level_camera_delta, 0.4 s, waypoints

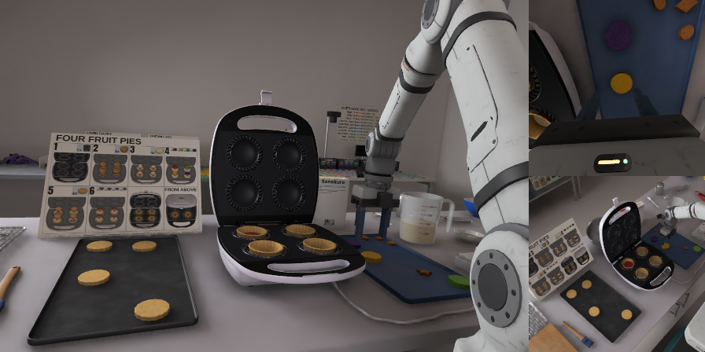R 289 252 833, -1 100 1, 96 1 29, 60. Base. Camera 327, 1 15 99, 100 -7 0

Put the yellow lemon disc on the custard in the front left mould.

R510527503500500499500 B500500500
